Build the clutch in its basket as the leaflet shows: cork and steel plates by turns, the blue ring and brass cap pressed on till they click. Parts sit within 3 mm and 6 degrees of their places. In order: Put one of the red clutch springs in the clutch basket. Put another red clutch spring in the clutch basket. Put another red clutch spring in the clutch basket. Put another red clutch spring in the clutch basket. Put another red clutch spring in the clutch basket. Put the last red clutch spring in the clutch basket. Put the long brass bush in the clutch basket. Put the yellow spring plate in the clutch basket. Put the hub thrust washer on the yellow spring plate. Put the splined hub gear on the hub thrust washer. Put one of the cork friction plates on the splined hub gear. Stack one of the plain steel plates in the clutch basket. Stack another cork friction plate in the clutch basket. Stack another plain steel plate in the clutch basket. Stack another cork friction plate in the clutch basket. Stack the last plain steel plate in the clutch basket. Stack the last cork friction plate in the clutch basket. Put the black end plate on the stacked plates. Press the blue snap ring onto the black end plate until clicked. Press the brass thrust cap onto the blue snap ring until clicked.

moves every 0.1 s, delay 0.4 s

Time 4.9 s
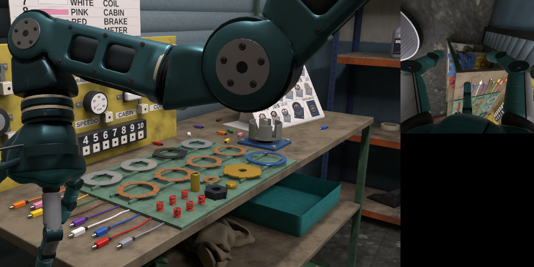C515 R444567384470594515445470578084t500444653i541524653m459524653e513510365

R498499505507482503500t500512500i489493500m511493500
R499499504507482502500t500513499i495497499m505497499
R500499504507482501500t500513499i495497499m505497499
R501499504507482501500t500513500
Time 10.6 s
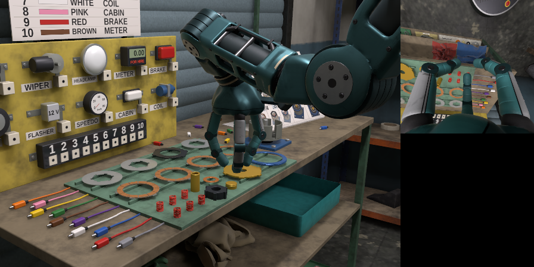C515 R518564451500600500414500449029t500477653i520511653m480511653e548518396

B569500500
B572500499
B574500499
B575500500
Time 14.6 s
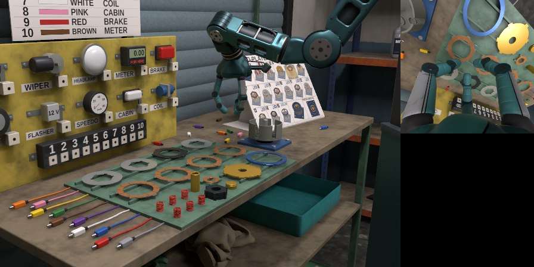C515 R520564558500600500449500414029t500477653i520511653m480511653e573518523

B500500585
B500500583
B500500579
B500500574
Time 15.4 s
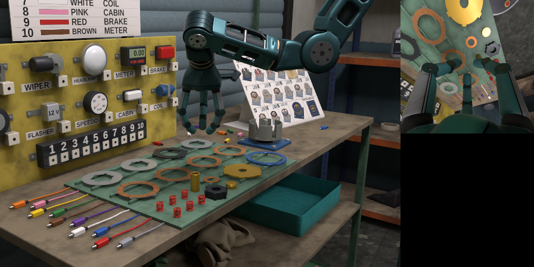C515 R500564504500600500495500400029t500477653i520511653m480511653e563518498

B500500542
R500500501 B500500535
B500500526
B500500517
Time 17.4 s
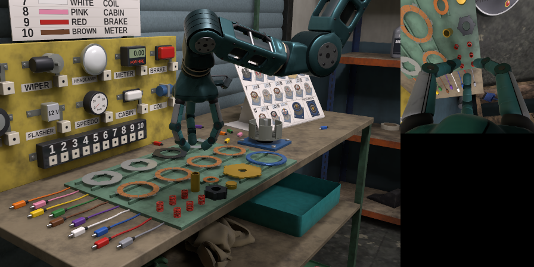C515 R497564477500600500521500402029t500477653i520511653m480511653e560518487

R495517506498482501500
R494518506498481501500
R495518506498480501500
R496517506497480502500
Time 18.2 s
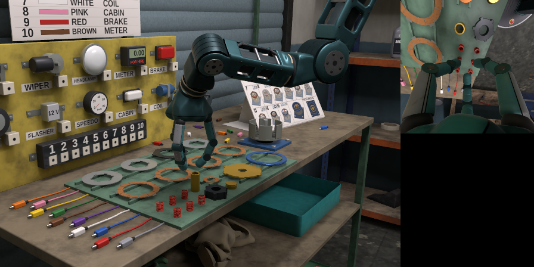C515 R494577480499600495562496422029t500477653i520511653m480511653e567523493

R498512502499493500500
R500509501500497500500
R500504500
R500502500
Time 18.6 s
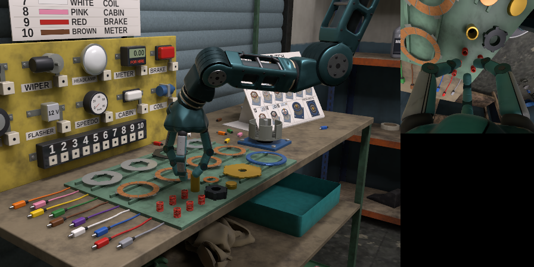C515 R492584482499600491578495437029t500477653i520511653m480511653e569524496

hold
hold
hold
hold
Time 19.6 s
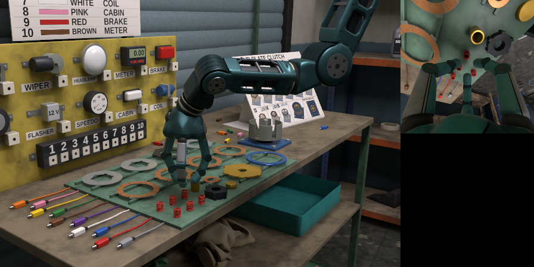C515 R492586483500600491582495442029t500477653i520511653m480511653e570524496

R500510500
R500510500
R500509500
R500506500
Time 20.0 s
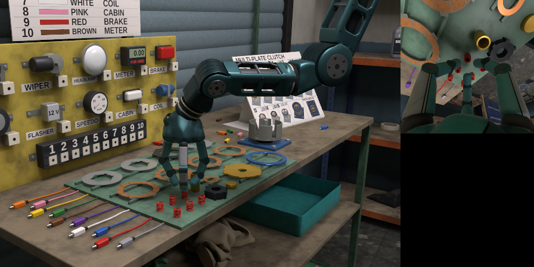C515 R492589483501600491587495450029t500477653i520511653m480511653e570524497

R500503500
hold
hold
hold
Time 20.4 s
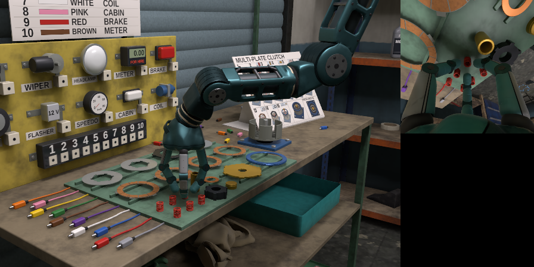C515 R492593483501600491587495451029t500477653i520511653m480511653e569524497

Rt500504500i497498500m497502499
hold
Rt500505500
Rt500504500i497498501m496502501
Rm495503501
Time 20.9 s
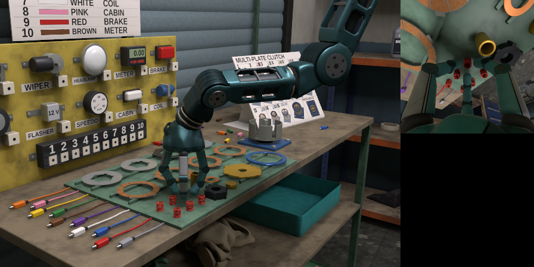C515 R492594483501600491587495451029t500478653i519511653m480512653e569524497

Ri497498501
Rt500502499
Ri497498500
Rt500503499i497498500
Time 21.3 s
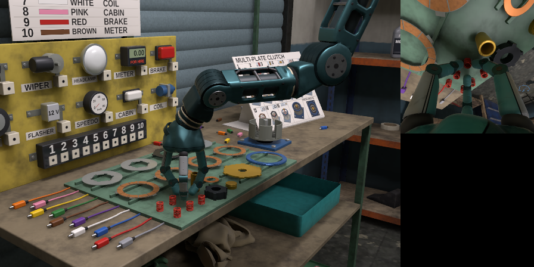C515 R492594483501600491587495451026t500483653i516509654m475514653e569524497

Rt500503499
hold
hold
R500496500
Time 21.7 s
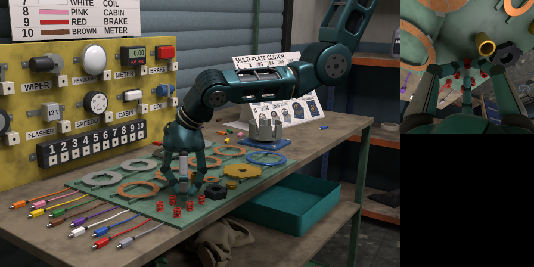C515 R492594483501600491587495451027t500484653i515509655m473516653e569524497

R500492500
R500487500
R500482501
R503477507500502500500
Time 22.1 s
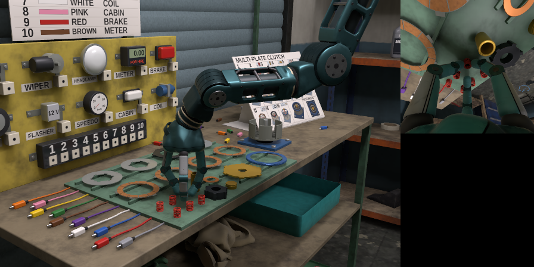C515 R492594483501600491587495451026t500484652i515509655m473516653e569524497

R507475515500504500500
R512477525500506499500
R516480535500509499500
R520484544500511499500
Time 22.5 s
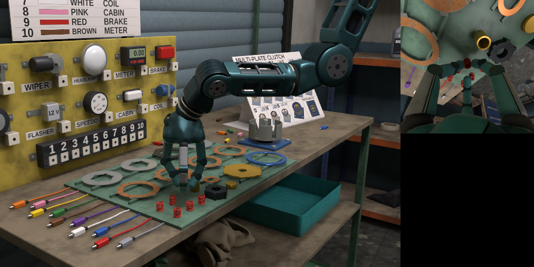C515 R492586484500600491586495450027t500485652i515509656m473516653e571525497

R522488549500513499500
R524491550500514499500
R524493550500515499500
R524495551500515499500
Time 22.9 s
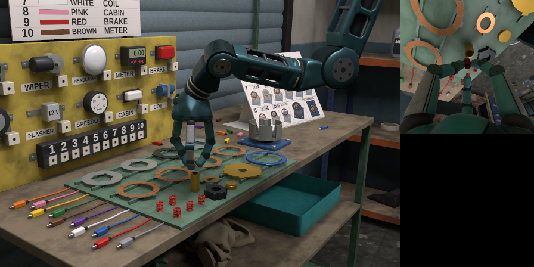C515 R498578497500600491580495440027t500485652i515509656m473516653e577527502

R523496551501515499500
R524498551501515499500
R524499551501516499500
R524499551500516499500
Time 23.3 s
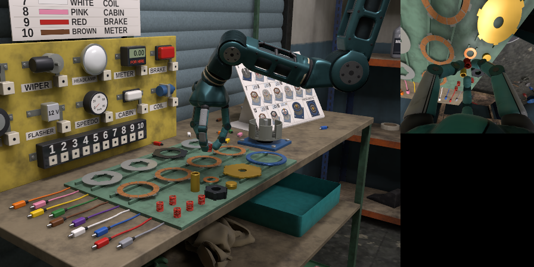C515 R508574518498599490565493425027t500485652i515509656m473516653e585529506

R524499551500516499500
R524499551501516499500
R523499551501516499500
R523500551501516499500
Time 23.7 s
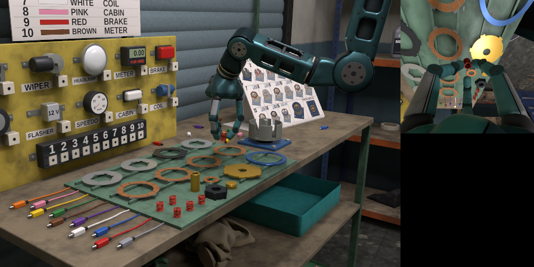C515 R518574539497600490547493412027t500485652i515509656m473516653e589529509

R523500551501515499500
R524500551501515499500
R524500551500515499500
R524501551500515499500
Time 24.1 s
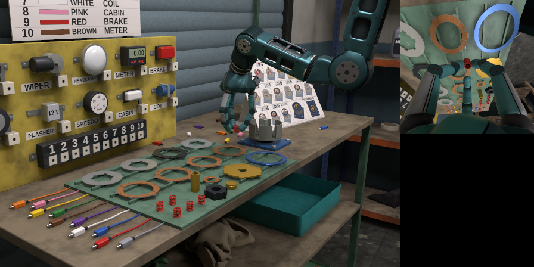C515 R528573560496599491525492404027t500485652i515509656m473516653e589529513

R523500550500514499500
R521500546501512500500
R518500539501510500500
R513501528501508499500
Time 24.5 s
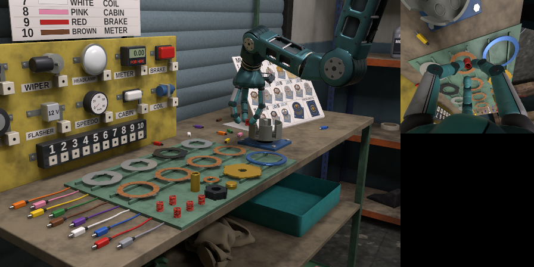C515 R538574581495599491504491400027t500485652i515509656m473516653e586527521

R508500517501505499500
R503501508
hold
hold
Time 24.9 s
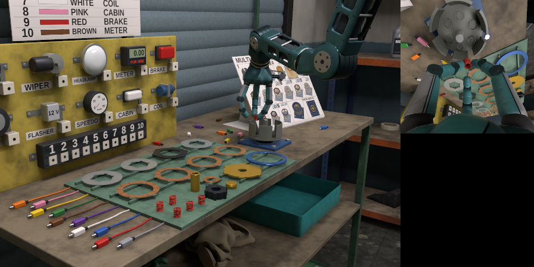C515 R546574598494599492489491401027t500485652i515509656m473516653e584525530

hold
hold
hold
hold
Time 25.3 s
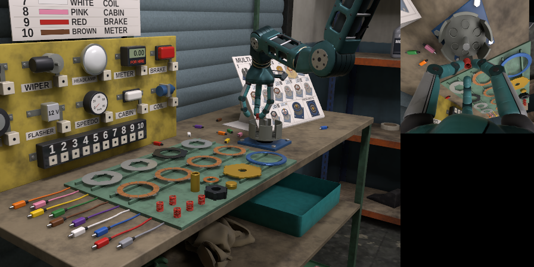C515 R547574600494600493487492401027t500485652i515509656m473516653e583524532

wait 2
R499504500498500501500
R497508500497500502500
R498512500
R499515500
R501518500
R500518500
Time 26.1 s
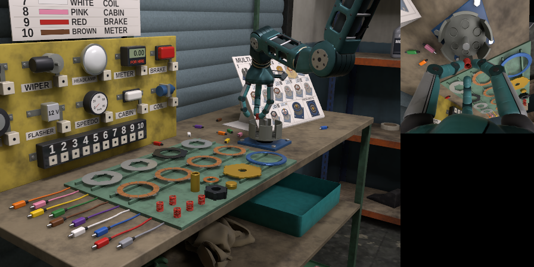C515 R546575600494599491487490401027t500485652i515509656m473516653e583524532

R500514500
R500509500
R500506500
R500505500
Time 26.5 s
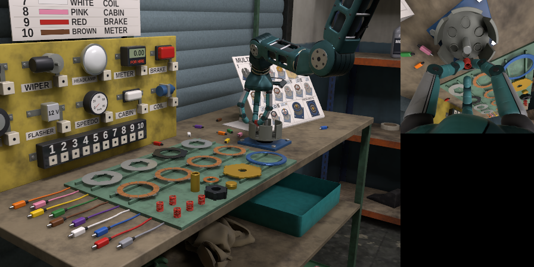C515 R546582600493599490487489401027t500485652i515509656m473516653e583524532

R500503500
R500502500
hold
hold
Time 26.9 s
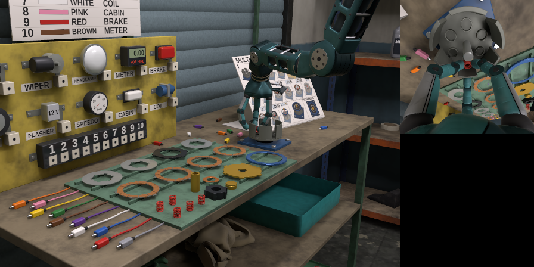C515 R546586600493599490487489401027t500485652i515509656m473516653e583524532

hold
R500501500
R500503499
hold
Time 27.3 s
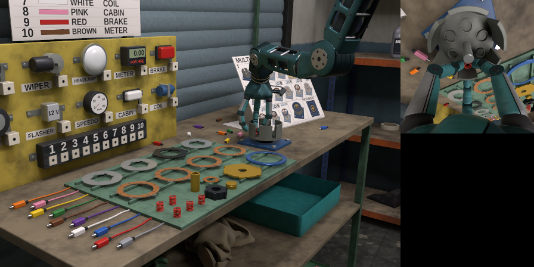C515 R546586600493599490487489401027t500485652i515509656m473516653e583524532

hold
hold
hold
hold
R500501500
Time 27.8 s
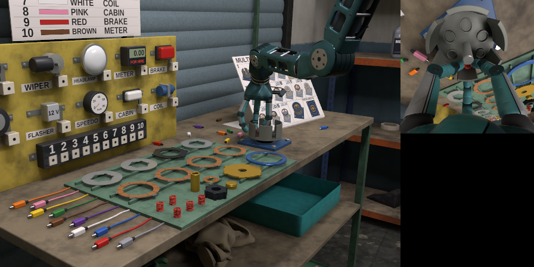C515 R546587599493599490487489401027t500485652i515509656m473516653e583524532

hold
hold
hold
hold
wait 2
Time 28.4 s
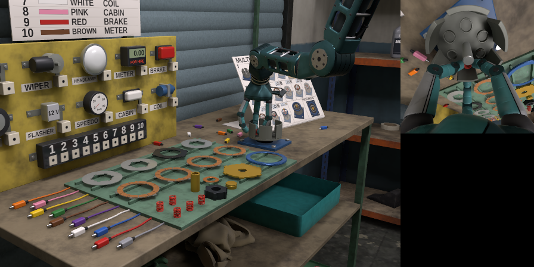C515 R546588599493599490487489401026t500485652i515509656m473516653e583524532

Rt500497499i503502500
hold
Rt500496499
Rt500495501i503502500
Rt500497501
Ri503502500
hold
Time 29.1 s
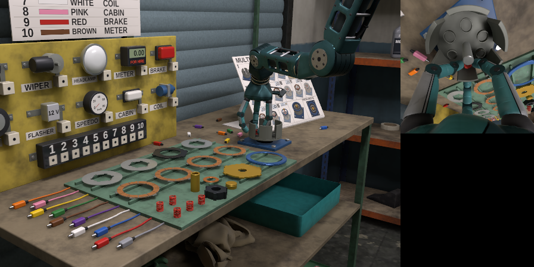C515 R546587599493599490487489401030t500482651i518510656m473516653e583524532

Ri502501499
hold
Ri500500499
Ri498499499
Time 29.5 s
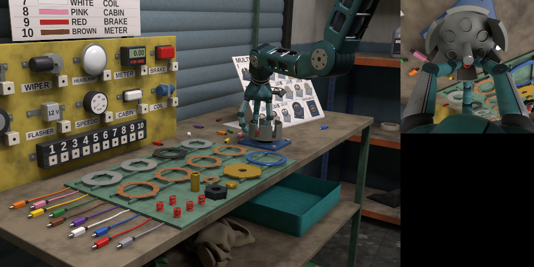C515 R546587599493599490487489401035t500478652i521512656m473516653e583524532

hold
R500499500i498499498
R500493500
R500485500i499499499
R500476500
R500472499
R497475493500499500500
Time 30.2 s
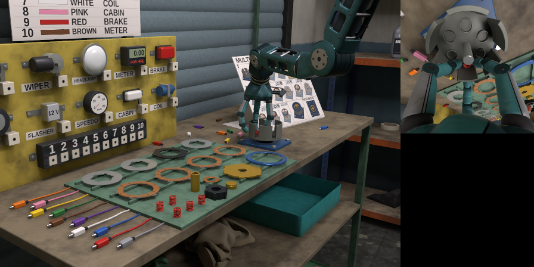C515 R546586599493599490487489401034t500478652i519511653m473516653e583524532

R494482485499497500500
R491488474499495499500
R488491464500494498500
R485495454501492498500
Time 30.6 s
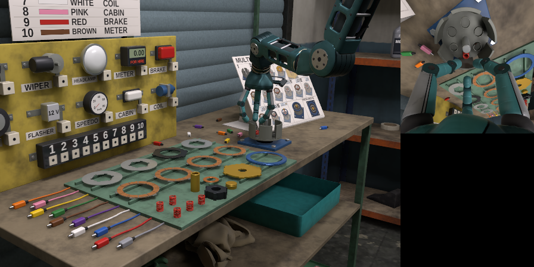C515 R546576599492599491488490401033t500478652i519511653m473516653e583524531

R483498449500490499500
R482500447500490498500
R482501447500489498500
R482502447500489498500
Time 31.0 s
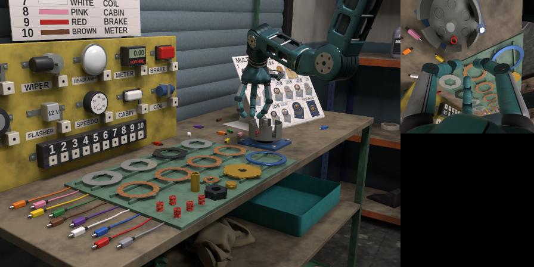C515 R541572585495599491496490401033t500478652i519511653m473516653e585527523

R482503447500488499500
R481504446500488499500
R481504446500487499500
R482505446500487499500
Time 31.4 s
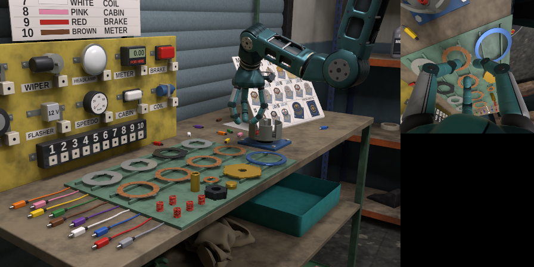C515 R534572563500600491511491401033t500478652i519511653m473516653e588529514

R482505447501487499500
R482506447501487499500
R481506447500487499500
R481506447500487499500
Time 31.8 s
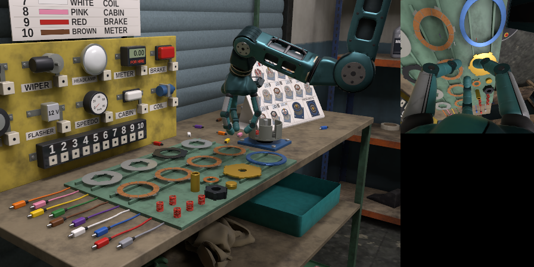C515 R526574541503600493529493405033t500478652i519511653m473516653e591530508

R481506446500487499500
R482507446501488499500
R482507447501488499500
R482508447501488499500
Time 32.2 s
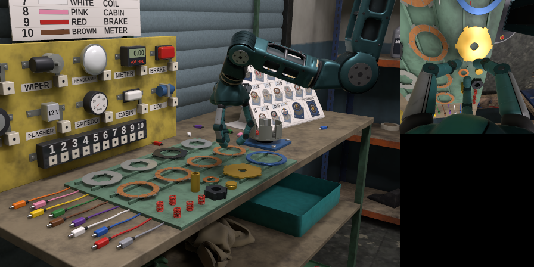C515 R518576519506600496546494411033t500478652i519511653m473516653e588529506

R482509447501489499500
R483511452500490499500
R486512459500492500500
R490512471500494500500
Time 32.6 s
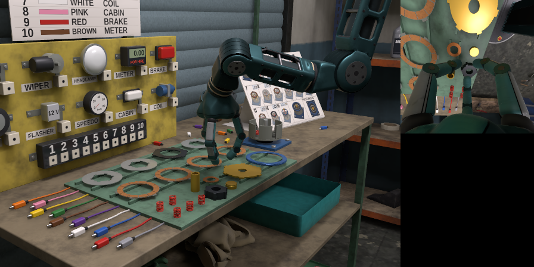C515 R511580497508600500561495421033t500478652i519511653m473516653e580528500

R494511482
R498508492
R499504498
R500502500500499500500
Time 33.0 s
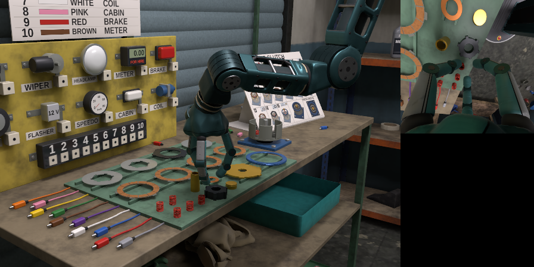C515 R505584480509600502570495428033t500478652i519511653m473516653e572525493

hold
hold
hold
hold
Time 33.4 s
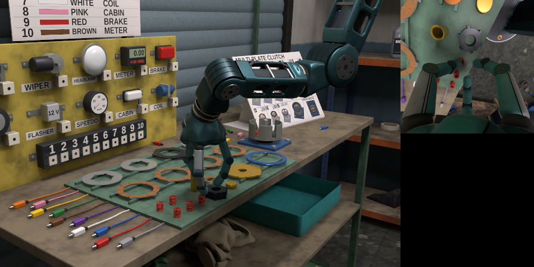C515 R504587478509600502570495429033t500478652i519511653m473516653e571524492

R499501501500504500500t500499500i501501500m505497500
R498503501500507500500
R498504501500509500500m505497500
R498505501500508500500m504498500
R499506501500505500500
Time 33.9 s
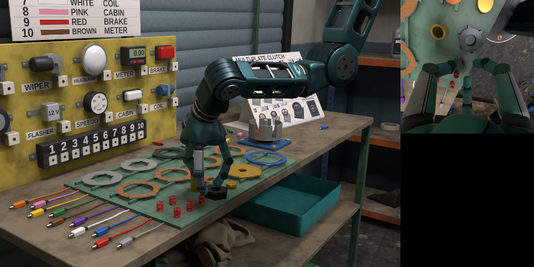C515 R504587477509600502571495429033t500478652i519511653m473516653e571524492

R500508500
R500509500
R500510500
R500509500
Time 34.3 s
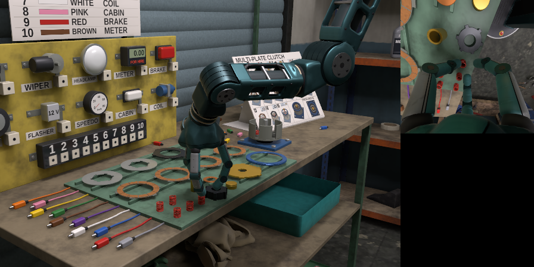C515 R503589478509600501562495421030t500477652i520511653m479512653e568523491

R500506500
hold
R500501500
hold
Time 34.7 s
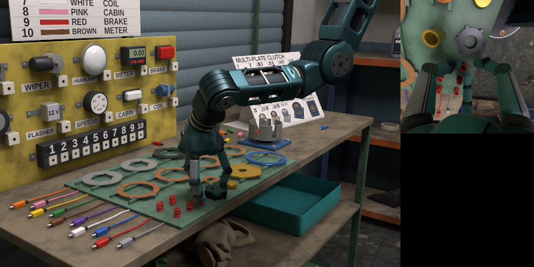C515 R504593478510600501562495421029t500477652i520511653m480512653e568522491

hold
Rt500504501i503502500m503498501
hold
Rt500505500
Rt500504499i503502499m503498500
Ri504502500m503498500
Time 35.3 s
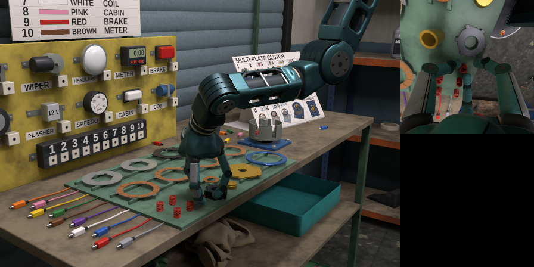C515 R503594478509600501562495421029t500478652i520511653m480512653e568522490

Ri504502500
Rm503498501
Rt500502499m503498500
hold
